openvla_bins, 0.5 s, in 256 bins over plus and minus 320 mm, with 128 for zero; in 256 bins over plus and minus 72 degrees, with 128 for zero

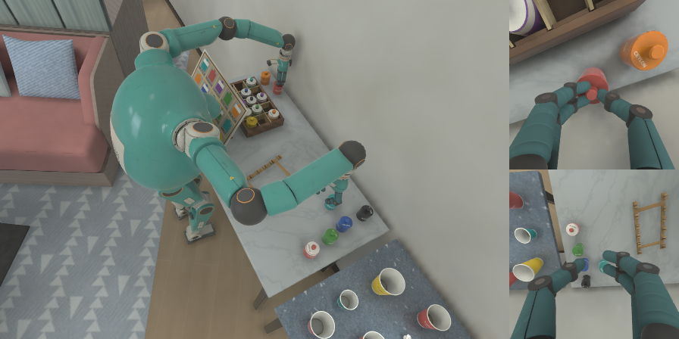R 228 83 988, -10 52 84, -46 -78 43, 25, tips 0 -21 145, 12 20 147, -12 20 147. L 130 -472 1607, -10 51 85, -7 -86 51, 8, tips 0 12 145, 12 -13 146, -12 -13 146. Base. Camera 1970, 9 -52 -85

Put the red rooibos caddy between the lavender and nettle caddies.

128 128 128 128 128 128 50 128 128 128 128 128 128 128 128 128 122 125 117 125 144 155 0 128 128 128 128 128 128 128 128 128 128 128 128
